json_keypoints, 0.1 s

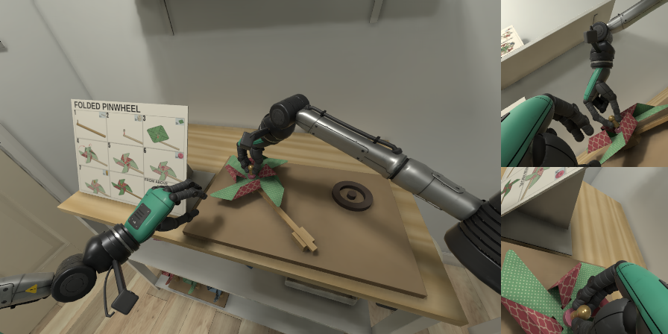R 588 166 88, 0 1 -100, 47 88 1, 6, tips 15 36 124, 24 57 125, 6 56 125, -11 43 56, -22 41 51. L 425 249 104, 74 -30 -61, -56 23 -79, 30, tips 15 -24 124, 24 -69 125, 6 -69 125, -10 -40 66, -21 -39 59. Base. Head 17 26. Camera 198 27 438, 72 26 -64, 28 -96 -7
{"right": {"points": [588.0, 164.5, 207.5, 581.7, 154.2, 87.5, 593.9, 176.9, 87.6], "thumb": [14.9, 36.1, 124.1], "index": [23.9, 57.3, 125.3], "middle": [6.3, 56.2, 125.0], "ring": [-10.6, 42.5, 56.0], "little": [-21.8, 41.4, 51.0]}, "left": {"points": [336.5, 284.8, 176.3, 410.9, 255.0, 83.7, 439.0, 243.7, 123.3], "thumb": [14.6, -24.3, 124.3], "index": [23.9, -69.0, 125.4], "middle": [6.2, -69.5, 124.8], "ring": [-9.9, -40.3, 66.0], "little": [-21.3, -38.9, 59.4]}, "base": [0.0, 0.0, 0.000], "head": [0.297, 0.454]}

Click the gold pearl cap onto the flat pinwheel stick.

{"right": {"points": [587.4, 165.0, 201.0, 582.4, 157.3, 80.9, 591.8, 175.0, 81.1], "thumb": [15.9, 44.8, 121.5], "index": [22.7, 51.5, 123.3], "middle": [6.1, 52.5, 123.3], "ring": [-10.8, 42.8, 55.6], "little": [-21.0, 40.5, 51.7]}, "left": {"points": [336.4, 284.9, 176.3, 411.0, 255.0, 83.8, 438.9, 243.8, 123.2], "thumb": [14.6, -23.6, 124.3], "index": [23.9, -69.1, 125.4], "ring": [-9.9, -40.6, 66.3], "little": [-21.1, -39.0, 59.5]}, "base": [-0.2, 0.0, 0.000]}
